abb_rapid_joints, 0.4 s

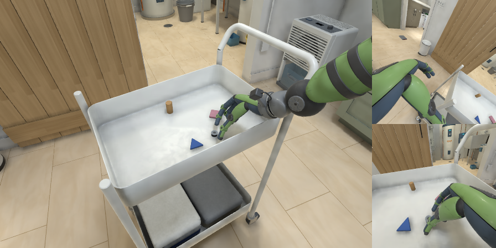R joints 3 52 0 97 -24 -15 42, 763 -120 714, 15 57 -81, 97 -25 0, 25, tips 17 12 147, 16 68 144, 6 34 79. L joints -19 -2 -35 146 -4 -20 50, 520 296 921, 53 -58 -61, -63 -76 18, 118, tips 15 27 141, 23 -110 144, 6 -110 144. Torso joints 350. Camera 368 115 1171, 69 -22 -69, -35 -93 -5
T_ROB_R: MoveAbsJ [3.1,52.5,0.0,96.8,-24.4,-14.9,41.7], vmax, fine, tool0;
T_ROB_R: g_MoveTo 24.6;
T_ROB_R: Set_thumb [16.6,11.9,146.5];
T_ROB_R: Set_index [15.5,68.4,143.9];
T_ROB_R: Set_middle [6.2,34.5,78.7];
T_ROB_L: MoveAbsJ [-19.4,-2.4,-35.4,146.4,-3.6,-20.3,50.1], vmax, fine, tool0;
T_ROB_L: g_MoveTo 118.1;
T_ROB_L: Set_thumb [15.1,27.5,140.9];
T_ROB_L: Set_index [23.2,-110.2,143.8];
T_ROB_L: Set_middle [6.1,-110.3,143.7];
Set_torso [349.6];

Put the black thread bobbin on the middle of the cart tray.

T_ROB_R: MoveAbsJ [2.6,54.9,-0.2,95.2,-23.7,-15.9,41.5], vmax, fine, tool0;
T_ROB_R: g_MoveTo 20.5;
T_ROB_R: Set_thumb [15.1,14.8,146.5];
T_ROB_R: Set_index [15.5,66.5,143.1];
T_ROB_R: Set_middle [6.6,33.5,80.4];
T_ROB_L: MoveAbsJ [-19.4,-2.4,-35.4,146.4,-3.7,-20.3,50.1], vmax, fine, tool0;
